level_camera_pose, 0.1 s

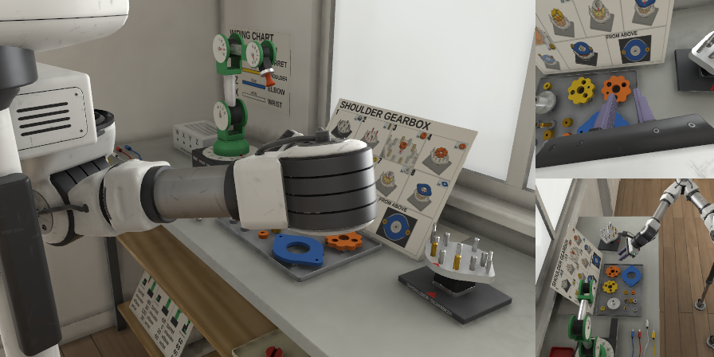R 152 424 916, 50 72 48, 69 -1 -72, 30. Base. Camera 538, 0 36 93, 100 0 0
R538606479550572548569499428030 B500500500

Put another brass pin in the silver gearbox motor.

R526608490547572550573499432031
